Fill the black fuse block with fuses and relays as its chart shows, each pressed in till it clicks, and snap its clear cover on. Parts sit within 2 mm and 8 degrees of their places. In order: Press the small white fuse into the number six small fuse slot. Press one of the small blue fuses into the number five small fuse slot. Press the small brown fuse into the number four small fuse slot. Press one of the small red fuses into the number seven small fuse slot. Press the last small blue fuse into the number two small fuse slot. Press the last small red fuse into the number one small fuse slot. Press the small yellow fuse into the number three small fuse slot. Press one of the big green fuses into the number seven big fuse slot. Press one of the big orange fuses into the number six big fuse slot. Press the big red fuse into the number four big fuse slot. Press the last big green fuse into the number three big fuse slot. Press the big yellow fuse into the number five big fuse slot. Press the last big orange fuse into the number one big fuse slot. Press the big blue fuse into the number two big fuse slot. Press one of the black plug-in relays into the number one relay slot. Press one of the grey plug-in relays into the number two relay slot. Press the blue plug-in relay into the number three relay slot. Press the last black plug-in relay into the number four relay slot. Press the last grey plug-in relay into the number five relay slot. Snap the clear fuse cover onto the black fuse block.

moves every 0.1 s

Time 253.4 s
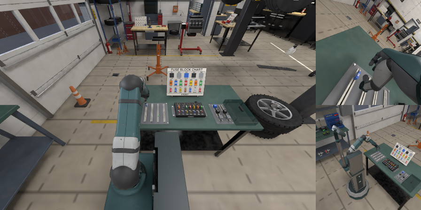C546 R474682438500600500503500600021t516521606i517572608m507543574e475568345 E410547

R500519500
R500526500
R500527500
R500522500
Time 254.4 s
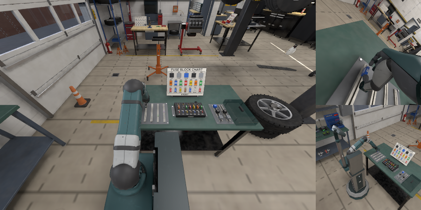C546 R473695438500600500503500600021t516521606i517572608m507543574e475577351 E410547

hold
Ri501495500
Ri500495500
Rt500501500i500495500
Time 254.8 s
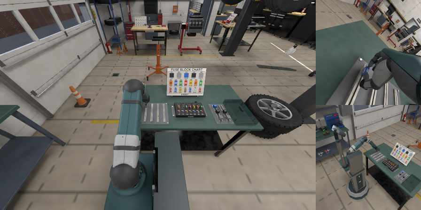C546 R473695438500600500503500600014t517526607i518566608m507543574e475577351 E410547

Rt500498500i500499500
Rt500501499i501498499m500500499
Rt500504498i501496497m500500497
R500495500i501495497
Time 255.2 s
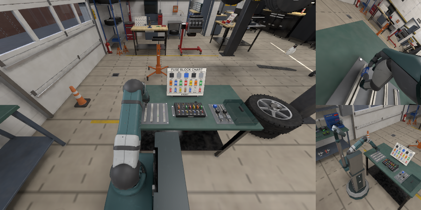C546 R473695438500600500503500600014t517525607i518565608m507543573e475577351 E410547

R500485500t500505498i501493497m500500497
R500474497t500505498m500500497
R499465492m500500497
R498465483m500500497
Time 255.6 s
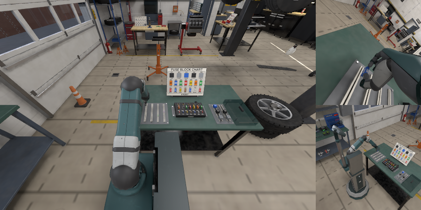C546 R473685437500600500503500600014t517526607i518566608m507543569e475570346 E410547

R497472471500499500500
R497481466m500500497
R498486471
R498492482m500500497
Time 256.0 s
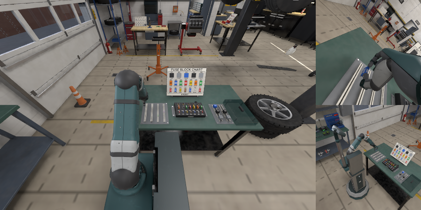C546 R472676425500600501502499600014t517526607i518566608m507543566e474558337 E410547

R499497492
hold
R500500500499500500500m500501499
hold
